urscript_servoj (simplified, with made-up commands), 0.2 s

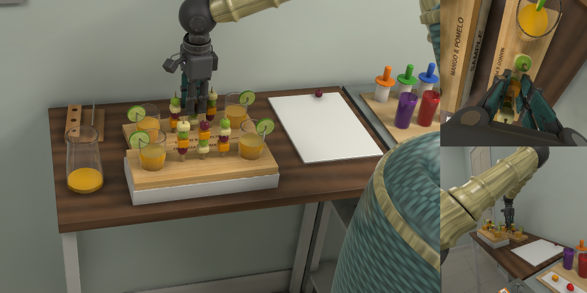R joints 127 19 48 94 -53 -65 -19, 769 -24 95, 0 0 -100, 96 -29 0, 21. Torso joints 540. Base. Camera -300 770 955, 62 -51 -59, -60 -80 7
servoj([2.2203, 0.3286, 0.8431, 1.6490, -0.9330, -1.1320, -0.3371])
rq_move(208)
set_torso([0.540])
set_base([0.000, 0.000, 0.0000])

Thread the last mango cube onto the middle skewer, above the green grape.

servoj([2.2150, 0.3284, 0.8405, 1.6487, -0.9349, -1.1279, -0.3375])
rq_move(220)
set_base([0.000, 0.000, -0.0002])
